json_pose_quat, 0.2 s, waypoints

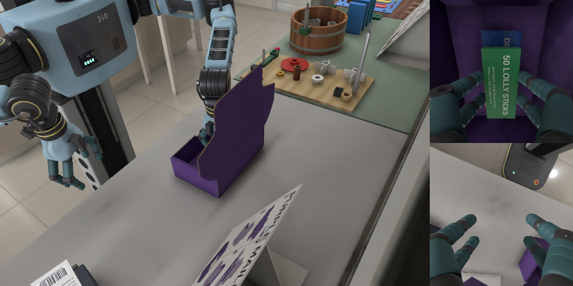R 335 -280 965, -5 13 -99, -34 93 14, 67, tips 19 -42 131, 19 42 131, -19 42 131, -19 -42 131. L 502 30 853, 0 0 -100, 100 0 0, 42, tips 19 28 131, 19 -29 131, -19 -29 131, -19 29 131. Base. Camera 917 -492 1486, -47 57 -67, 81 58 -8
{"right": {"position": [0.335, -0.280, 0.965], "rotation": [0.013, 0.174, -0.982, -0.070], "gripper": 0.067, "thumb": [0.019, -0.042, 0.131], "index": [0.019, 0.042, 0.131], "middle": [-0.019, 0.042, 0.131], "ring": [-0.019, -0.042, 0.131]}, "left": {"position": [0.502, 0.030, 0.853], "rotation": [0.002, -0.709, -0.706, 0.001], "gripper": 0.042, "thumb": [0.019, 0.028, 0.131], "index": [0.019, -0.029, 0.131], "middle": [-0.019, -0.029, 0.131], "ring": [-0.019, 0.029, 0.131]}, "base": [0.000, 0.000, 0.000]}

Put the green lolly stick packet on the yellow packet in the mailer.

{"right": {"position": [0.334, -0.280, 0.965], "rotation": [0.014, 0.174, -0.982, -0.070]}, "left": {"position": [0.502, 0.031, 0.847], "rotation": [0.002, -0.708, -0.706, 0.001], "gripper": 0.027, "thumb": [0.019, 0.019, 0.129], "index": [0.019, -0.014, 0.127], "middle": [-0.019, -0.014, 0.127], "ring": [-0.019, 0.015, 0.128]}}
